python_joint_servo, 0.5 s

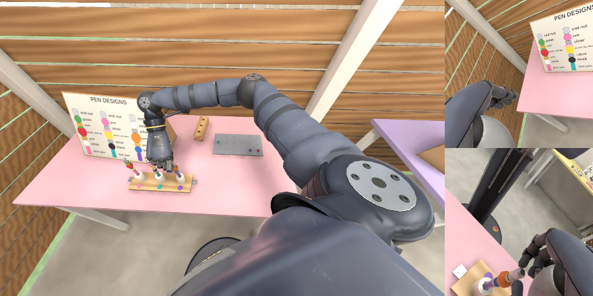R joints 85 22 -95 80 123 -89 -101, 460 -52 157, 0 0 -100, -92 39 0, 9, tips 17 30 106, 18 64 108, 6 43 74, -10 40 66, -21 39 60. L joints 102 76 -60 116 87 -98 38, 445 353 442, 0 0 -100, -100 0 0, 96, tips 15 12 123, 21 -106 124, 4 -106 125, -13 -107 122, -28 -104 102. Torso joints 720. Base. Head -34 52. Camera 113 -43 625, 51 -35 -79, -56 -83 0
right.servo_j([1.487, 0.380, -1.655, 1.389, 2.152, -1.561, -1.767])
right.gripper.move(0.009)
right.move_thumb(0.017, 0.030, 0.106)
right.move_index(0.018, 0.064, 0.108)
right.move_middle(0.006, 0.043, 0.074)
right.move_ring(-0.010, 0.040, 0.066)
right.move_little(-0.021, 0.039, 0.060)
left.servo_j([1.779, 1.330, -1.041, 2.020, 1.525, -1.708, 0.662])
left.gripper.move(0.096)
left.move_thumb(0.015, 0.012, 0.123)
left.move_index(0.021, -0.106, 0.124)
left.move_middle(0.004, -0.106, 0.125)
left.move_ring(-0.013, -0.107, 0.122)
left.move_little(-0.028, -0.104, 0.102)
torso.move(0.720)
base.move(0.000, 0.000, 0.000)
head.move(-0.595, 0.904)

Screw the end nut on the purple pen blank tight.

right.servo_j([1.484, 0.394, -1.651, 1.404, 2.153, -1.542, -1.738])
right.gripper.move(0.000)
right.move_thumb(0.018, 0.035, 0.105)
right.move_index(0.019, 0.055, 0.107)
right.move_middle(0.006, 0.044, 0.074)
